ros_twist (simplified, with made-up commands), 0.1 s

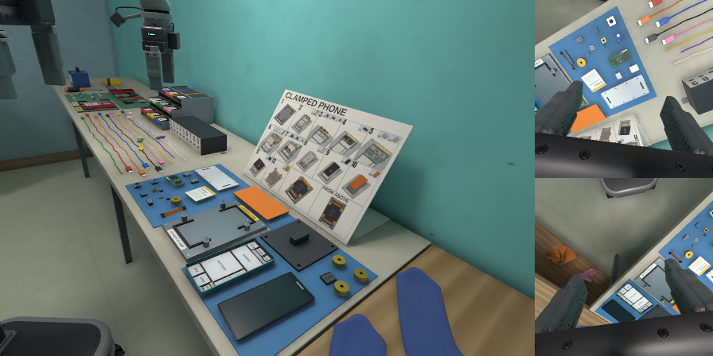R 357 -83 331, 0 0 -100, 0 100 0, 94. L 437 252 288, 0 0 -100, 0 100 0, 94. Base. Camera 679 -514 421, 5 89 -46, 100 -2 8

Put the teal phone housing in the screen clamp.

right_twist: {linear: {x: -0.005, y: 0.010, z: 0.002}, angular: {x: 0.00, y: 0.00, z: 0.00}}
right_gripper: {position: 0.094}
left_twist: {linear: {x: -0.004, y: 0.010, z: -0.001}, angular: {x: 0.00, y: 0.00, z: 0.00}}
left_gripper: {position: 0.094}
cmd_vel: {linear: {x: 0.016, y: -0.027}, angular: {z: 0.05}}
